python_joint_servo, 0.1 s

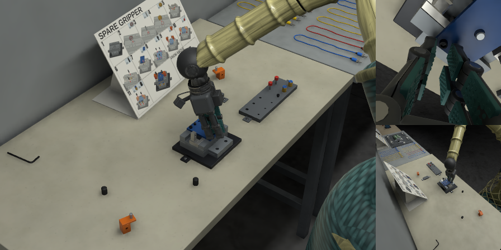R joints 132 33 27 103 -53 -69 9, 689 -295 86, -26 -14 -96, 48 -88 0, 16. Torso joints 613. Base. Camera -110 747 1164, 51 -59 -63, -75 -66 0
arm.servo_j([2.301, 0.568, 0.479, 1.801, -0.931, -1.205, 0.157])
arm.gripper.move(0.016)
torso.move(0.613)
base.move(0.000, 0.000, 0.000)

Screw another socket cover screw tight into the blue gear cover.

arm.servo_j([2.301, 0.566, 0.485, 1.815, -0.977, -1.206, 0.056])
arm.gripper.move(0.017)
